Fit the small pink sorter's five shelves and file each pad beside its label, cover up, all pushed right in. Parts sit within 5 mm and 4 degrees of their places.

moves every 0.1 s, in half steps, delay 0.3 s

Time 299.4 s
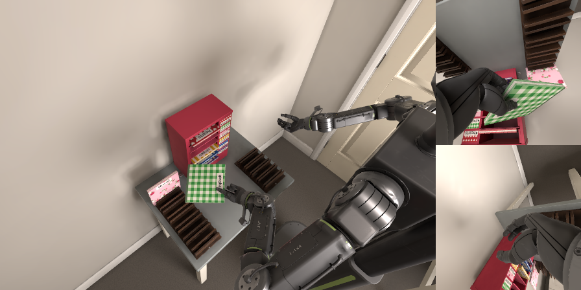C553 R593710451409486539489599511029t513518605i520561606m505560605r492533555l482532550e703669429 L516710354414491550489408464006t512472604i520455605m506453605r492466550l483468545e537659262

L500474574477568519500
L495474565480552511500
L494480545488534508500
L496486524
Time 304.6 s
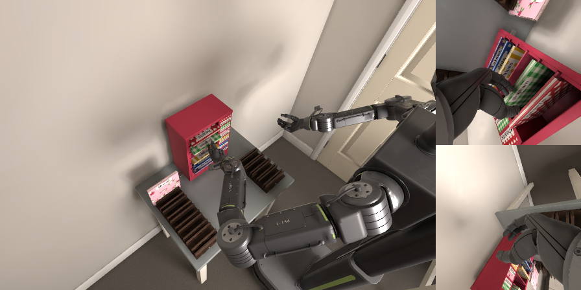C553 R593710451409486539489599511029t513518605i520561606m505560605r492533555l482532550e703669429 L507702401464486592510401489029t513481605i520440606m505440605r492466555l482468550e526659289

hold
L496498505
Li501497501
hold
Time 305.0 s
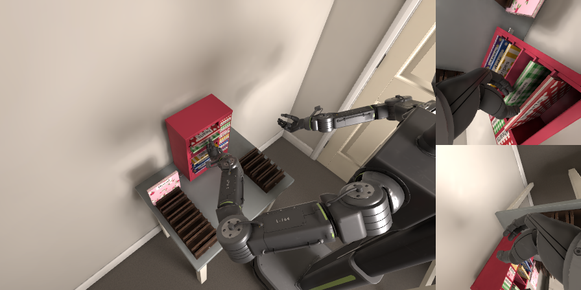C553 R593710451409486539489599511029t513518605i520561606m505560605r492533555l482532550e703668429 L505702403464486592510401489028t513481605i519441604m505440605r492466555l482468550e526659292

Li502496502
hold
L499498502t500503500i502492502m500497500
L505498493t500505500i502489501m500495500
L513498484502498501500i502488501
L515502469509490493500i502488501
L512506455518480483500i501495500
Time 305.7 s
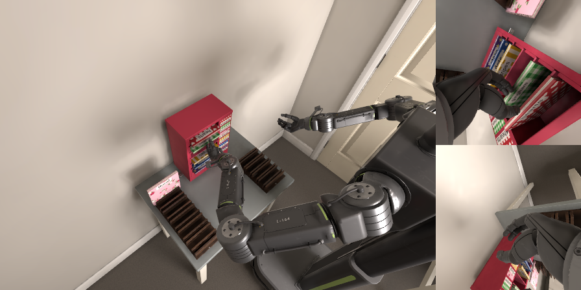C553 R593710451409486539489599511029t513518605i520561606m505560605r492533555l482532550e703669429 L505702403464486592510401489030t513482605i519441605m505438605r492466555l482468550e526658293

L503510445528464468500i499503500
L492514440539452458500i499505499
L476520438548438446500i499505500
L461524438556426437500e556572469
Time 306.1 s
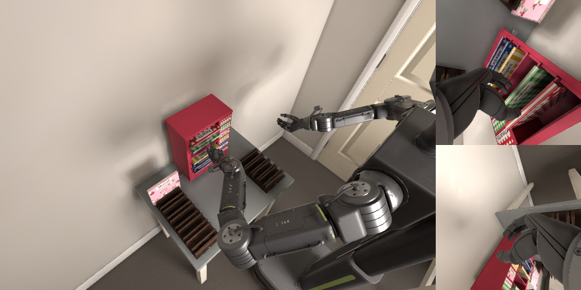C553 R592710451409486539490599511029t513518605i520561606m505560605r492533555l482532550e703669429 L507703399458483589506401485041t513486605i521429606m505435605r492466555l482468550e527660289

L447526439564418429500i500501500
L436528439569410422500
L429528442572406419500
L420528447573404418500
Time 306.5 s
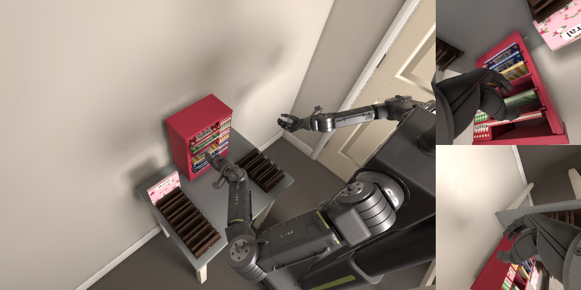C553 R593710451409486539489599511029t513518605i520561606m505560605r492533555l482532550e703668429 L502706389427481565488410459039t513486605i520435606m505435605r492466555l482468550e533668283

L412528455576402417500
L407528464576402415500
L406530472576402415500
L407528483576404415500
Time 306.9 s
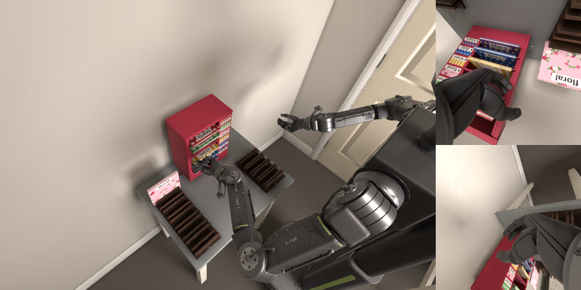C553 R593710451409486539489599511029t513518605i520561606m505560605r492533555l482532550e703668429 L489711379402503517485440422039t513486605i520435605m505435605r492466555l482468550e541679282

L409526495574406416500
L415524506570408419500
L422522515565416425500
L433520522561424432500
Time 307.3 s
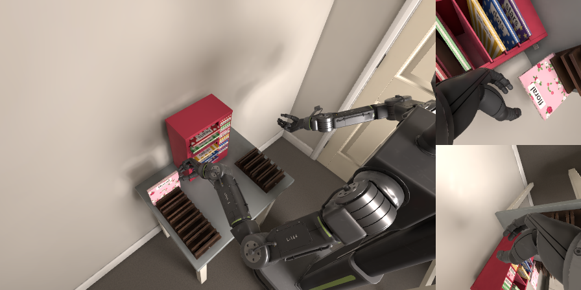C553 R593710451409486539490599511029t513518605i520561606m505560605r492533555l482532550e703668429 L474717373415547477514478403039t513486605i520435605m505435605r492466555l482468550e545685292

L447516524552436443500
L460512523542450455500
L476506516527468470500
hold
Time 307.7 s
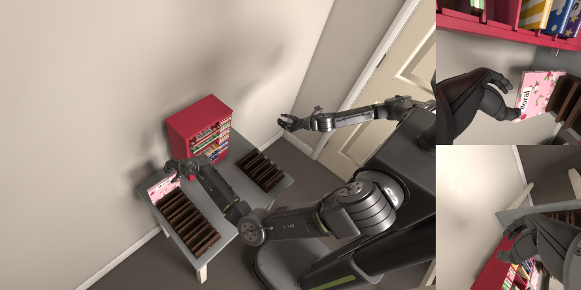C553 R592710451409486539490599511029t513518605i520561606m505560605r492533555l482532550e703668429 L463723374455584470552497415039t513486605i520435605m505435605r492466555l482468550e544684309

hold
hold
hold
hold
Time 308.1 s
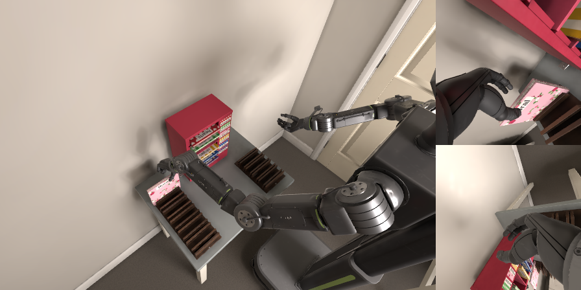C553 R593710451409486539490599511029t513518605i520561606m505560605r492533555l482532550e703668429 L460725376474594477566500425039t513486605i520435605m505435605r492466555l482468550e541679318

hold
hold
L498498499
hold
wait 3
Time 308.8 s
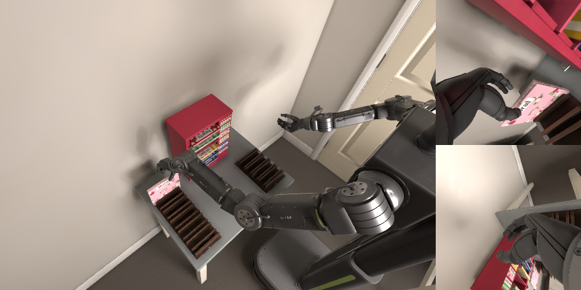C553 R593710451409486539489599511029t513518605i520561606m505560605r492533555l482532550e703668429 L459724377474594477566500425039t513486605i520435605m505435605r492466555l482468550e541679319

L503512497t500495500i500505500m500505500
L506526496
L506544496t500495500i500505500m500505500
L505552498t500495500i500506500m500505500
L503550497t500495500i500505500m500505500
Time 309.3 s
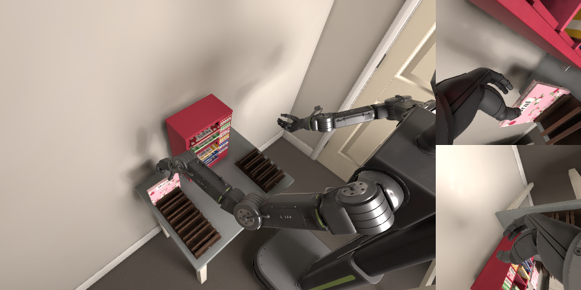C553 R593710451409486539489599511029t513518605i520561606m505560605r492533555l482532550e703668429 L459725377474594477566500425035t513484605i520437605m505437605r492466555l482468550e541678319

L503540497t500495500i500506500m500505500
L503526499t500495500i500506500m500505500
L503514499t500495500i500506500m500505500
Lt500495500i500506500m500505500
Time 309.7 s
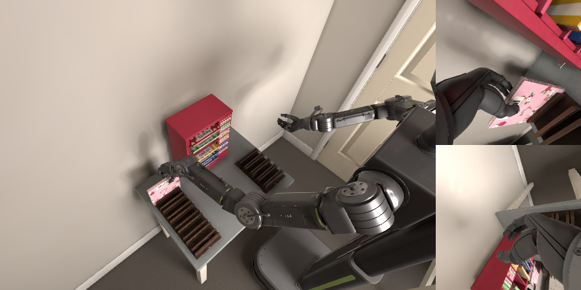C553 R593710451409486539490599511029t513518605i520561606m505560605r492533555l482532550e703668429 L460733376475594477566500425023t513479605i520444605m505443605r492466555l482468550e542679321

L501500498t500494500i500506500m500505500
Lt500494500i500506500m500505500
Lt500499499i499501499m500505500
Lt500491497i498505498m500503498
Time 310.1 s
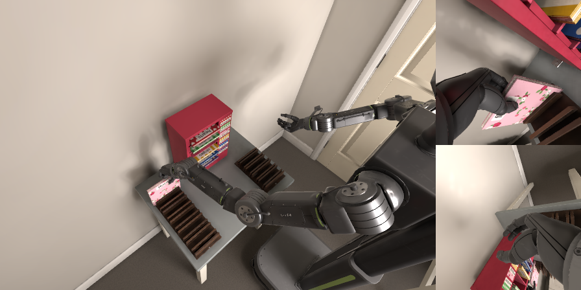C553 R593710451409486539489599511029t513518605i520561606m505560605r492533555l482532550e703668429 L460736377474594477566500425011t513473605i520450606m505449605r492466555l482468550e542679322

Lt502479492i497511496m499507496r500499498l500499499
Lt504468485i497516494m499512493r500500497l501500498
Lt505467483i497518492m499514492
Lm499515492r500500498l501500498
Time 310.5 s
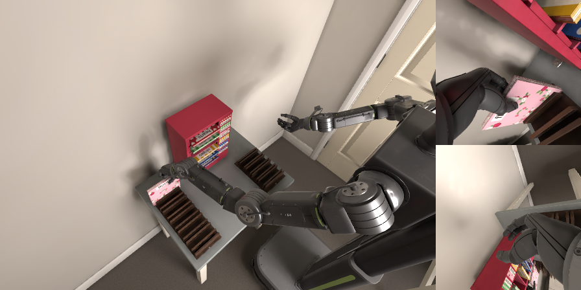C553 R593710451409486539489599511029t513518605i520561606m505560605r492533555l482532550e703668429 L460736377474594477566500425008t512473605i520452606m506452605r492466555l482468550e542678322

Lr500500498l501500498
Li501519491r500500498
Lm501514492r500500498l500500498
hold
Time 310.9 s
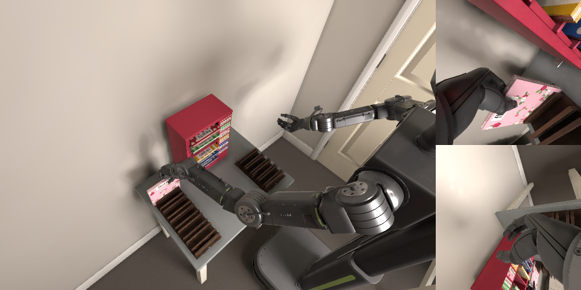C553 R593710451409486539489599511029t513518605i520561606m505560605r492533555l482532550e703668429 L460736377474594477566500425006t512471604i514452606m505452605r492466552l483467547e542678322

Lt504468484i498518492r500500498l500500498
hold
L505498498
Lt502467483i494516492r500499499l500499499
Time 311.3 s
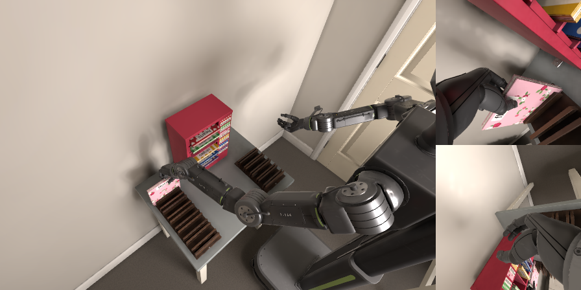C553 R593710451409486539489599511029t513518605i520561606m505560605r492533555l482532550e703668429 L460736376474594477566500425006t513471605i519453606m501453604r492466550l482467545e542678322

hold
L503498499
hold
Li493517492r500499499l500499500
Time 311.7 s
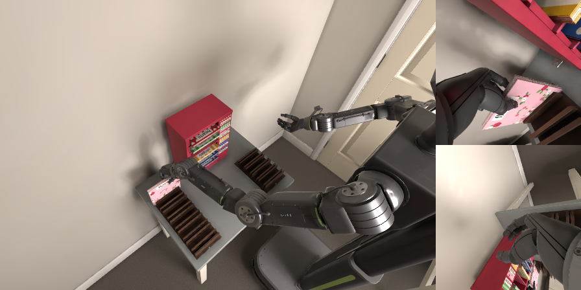C553 R593710451409486539490599511029t513518605i520561606m505560605r492533555l482532550e703668429 L460736376474594477566500425006t513472605i523453606m501453604r492466549l482467544e542679322

hold
Lt502467483l501502502
hold
hold
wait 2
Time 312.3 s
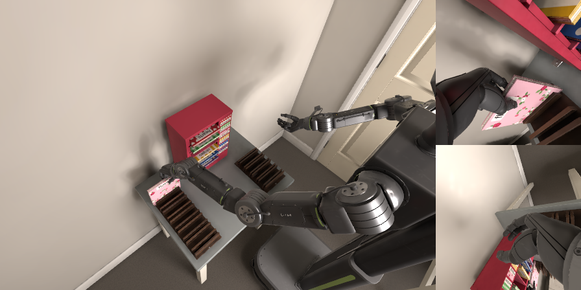C553 R593710451409486539489599511029t513518605i520561606m505560605r492533555l482532550e703668429 L460736377475594477566500425006t512471605i520453606m500453604r492465548l482467544e542679322

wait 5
L503484499
L506468500
L511444505
L518428508500502500500
L529420503500518500500
L542418498498538499500
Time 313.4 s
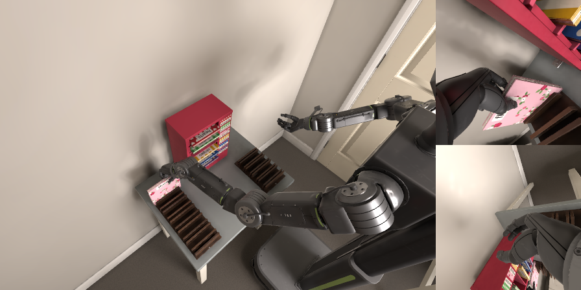C553 R592710451409486539490599511029t513518605i520561606m505560605r492533555l482532550e703668429 L460734377474594477566500425006t512471605i520453606m500453604r492465548l483468545e542679321

L556426484493562497500
L572434473485584494500
L585448462476602495500
L597458454465612496500
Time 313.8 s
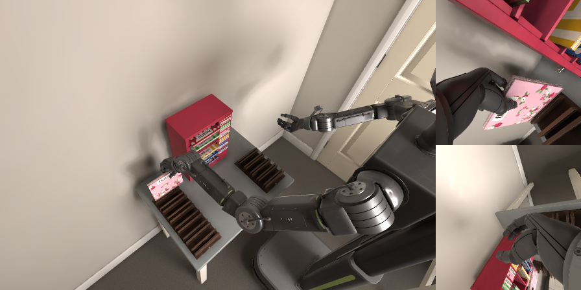C553 R593710451409486539489599511029t513518605i520561606m505560605r492533555l482532550e703668429 L463723378473594479561500421006t512471605i520453606m500453605r492465548l483468545e542681316

L608468449454614502500e460454403
L616478444446612510500e448428401
L620490439439606522500e442406400
L624500435436600534500e448398411
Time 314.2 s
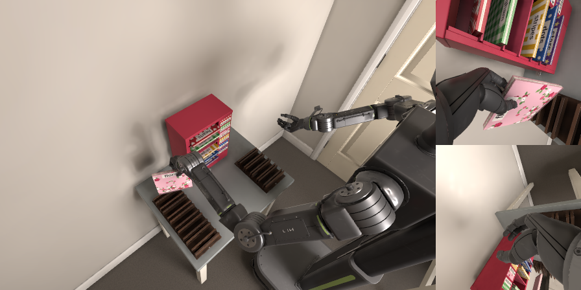C553 R592710451409486539489599511029t513518605i520561606m505560605r492533555l482532550e703668429 L475714373466593484518489402006t512471605i520453606m500453605r492465548l483468545e540680302

L627510433439594548500e460406425
L627516433445590560500e479432435
L621520437458586571500
L613520447470586578500
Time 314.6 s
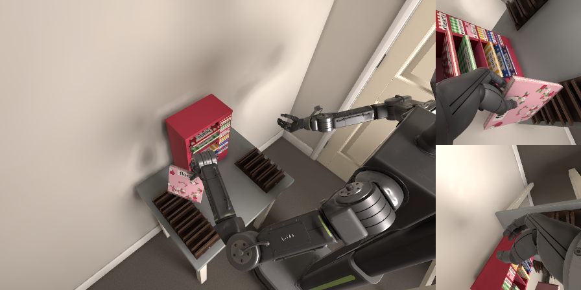C553 R592710451409486539489599511029t513518605i520561606m505560605r492533555l482532550e703668429 L492711366446582482466459415006t512471605i520453606m500453605r492465548l483468545e532669286

L603520460485588585500
L592518475494590584500
L577516493501596581500
L560512507505600576500
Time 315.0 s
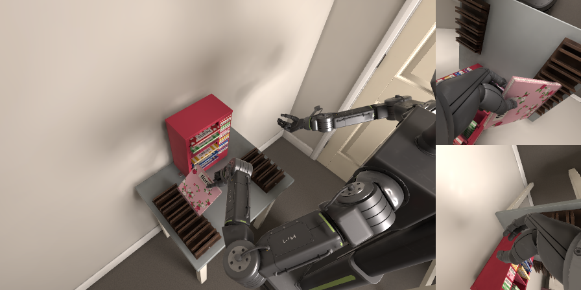C553 R593710451409486539489599511029t513518605i520561606m505560605r492533555l482532550e703668429 L509713357415553497455426450006t512471605i520453606m500453605r492465548l483468545e531660276

L538510524506602570500
L518508540505604562500
L499508554500600552500
L486506561497592544500
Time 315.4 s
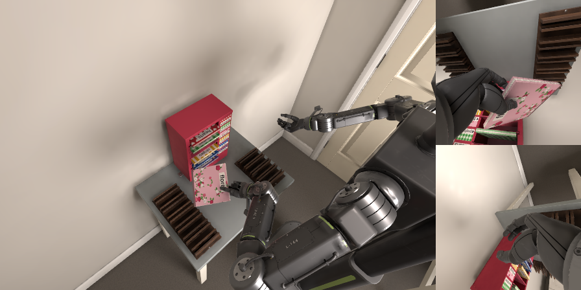C553 R593710451409486539489599511029t513518605i520561606m505560605r492533555l482532550e703668429 L521715356410514541473409470006t512471605i520453606m500453604r492465548l483468545e534660268

L477504562494578534500
L473500556494562526500
L478498538496540516500
L485496522
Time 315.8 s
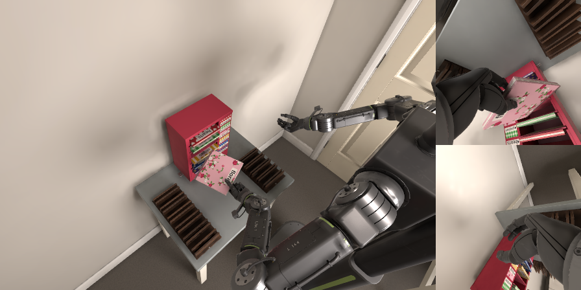C553 R592710451409486539490599511029t513518605i520561606m505560605r492533555l482532550e703668429 L524715365443490581488403480006t512471605i520453606m500453604r492465548l483468545e534657265

hold
hold
hold
hold
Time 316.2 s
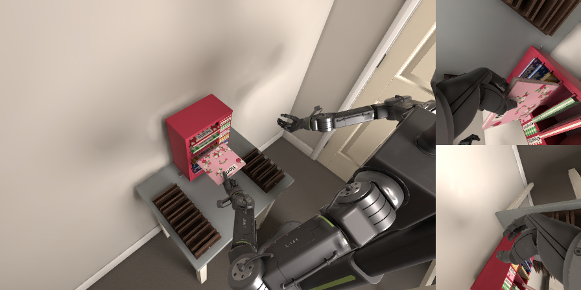C553 R592710451409486539490599511029t513518605i520561606m505560605r492533555l482532550e703668429 L521716373468488594494401485006t512471605i520453606m500453604r492465548l483468545e533656267

hold
hold
L502498501502500501500
hold
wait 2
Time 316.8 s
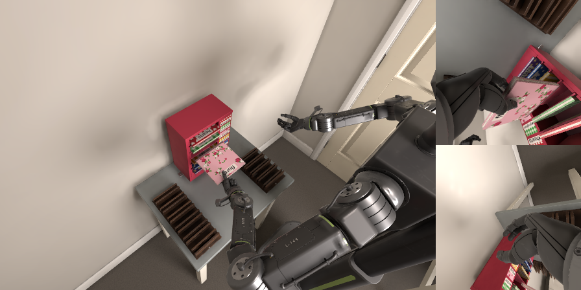C553 R592710451409486539490599511029t513518605i520561606m505560605r492533555l482532550e703668429 L520716373469488594494401485006t512471605i520453606m500453604r492465548l483468545e532656268

hold
L500498500498500504500
L500498500497502507500
L498496504495504513500
L498496506491504516500
L494498508491504516500
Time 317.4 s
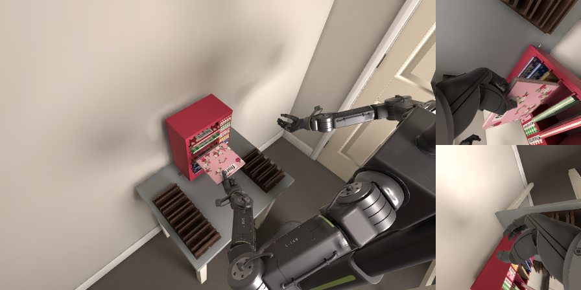C553 R592710451409486539490599511029t513518605i520561606m505560605r492533555l482532550e703668429 L520716373469488594494401485006t512471605i520453606m500453604r492465548l483468545e532656268

L490498513493502512500
L486498518
L485498522
L482496523501500503500
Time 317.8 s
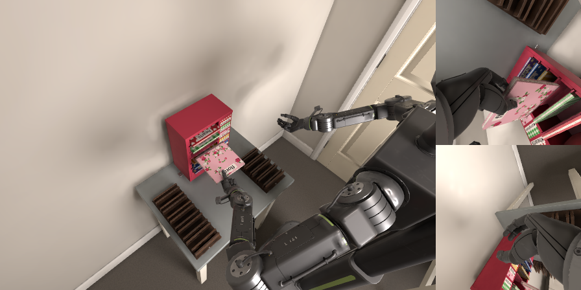C553 R592710451409486539490599511029t513518605i520561606m505560605r492533555l482532550e703668429 L520716374472489595501401489006t512471605i520453606m500453604r492465548l483468545e531656269

L480496522
L478498517
L478498512
L479498513
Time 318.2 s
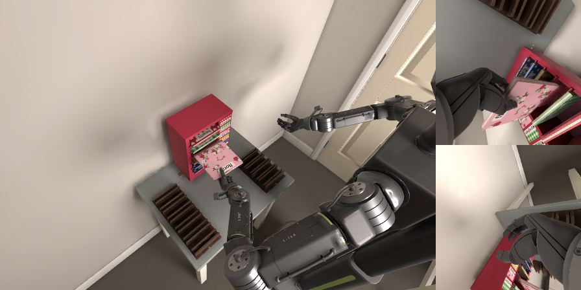C553 R592710451409486539490599511029t513518605i520561606m505560605r492533555l482532550e703668429 L517716377472490596504400491006t512471605i520453606m500453604r492465548l483468545e530656272

L482498517500498500500
L486498524500494500500
L487496531500490500500
L488498538500490500500
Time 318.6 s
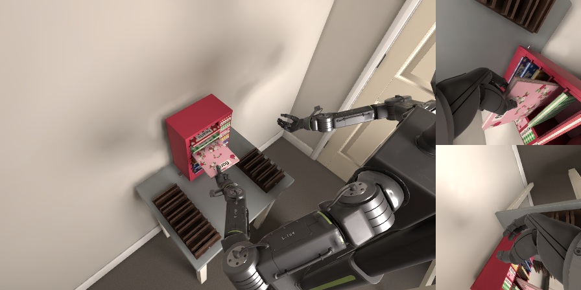C553 R592710451409486539490599511029t513518605i520561606m505560605r492533555l482532550e703668429 L514716380473490596505401491006t512471605i520453606m500453604r492465548l483468545e529657274

L488496538500490500500
L492496529
hold
L500498504502498501500
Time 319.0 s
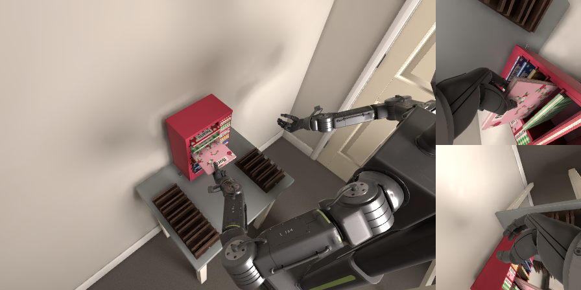C553 R592710451409486539490599511029t513518605i520561606m505560605r492533555l482532550e703668429 L511716384469490595505400491006t512471605i520453606m500453604r492465548l483468545e528658279

hold
hold
hold
L494498508
